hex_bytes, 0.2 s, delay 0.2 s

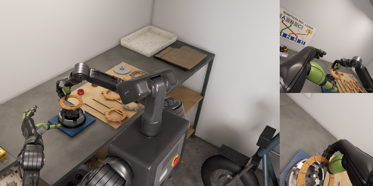R -288 965 1274, 0 100 5, -81 -3 59, 9, tips 16 35 124, 24 59 125, 7 59 125, -10 43 56, -22 42 51. L -283 803 927, 39 24 89, 87 24 -44, 96, tips 15 12 123, 21 -106 124, 4 -106 125, -13 -107 122, -28 -104 102. Base. Camera 1107, 5 58 81, 100 -9 0

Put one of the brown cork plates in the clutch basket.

8057FB8EC7FA80D7F3FFF800800800800800800800800800800800800800800800800800800800800800000800800800800800800800800800800800800800800800800800800
